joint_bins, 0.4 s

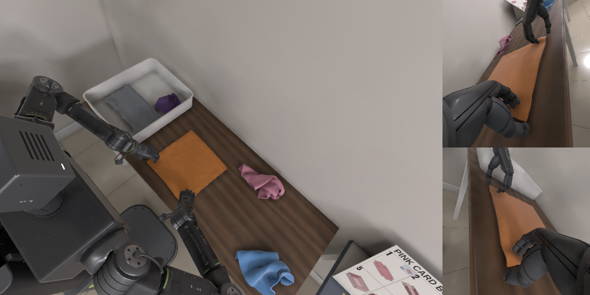R joints 37 59 -86 132 13 -49 48, 330 -109 817, 1 2 -100, 74 67 2, 36, tips 12 15 104, 18 64 105, 3 64 105, -11 64 102, -23 66 92. L joints 47 65 -96 130 15 -40 49, 340 146 818, 2 -1 -100, -72 69 -2, 36, tips 12 -15 105, 17 -64 106, 3 -64 105, -10 -64 102, -23 -66 92. Torso joints 759. Base. Camera 188 -304 1828, 40 24 -89, 70 -70 13

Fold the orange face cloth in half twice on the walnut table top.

128 126 128 126 130 128 127 112 128 128 128 128 127 128 129 127 128 128 127 128 128 127 128 128 126 127 125 130 129 127 114 128 128 128 129 128 128 128 128 128 128 129 128 128 129 128 128 128 128 128
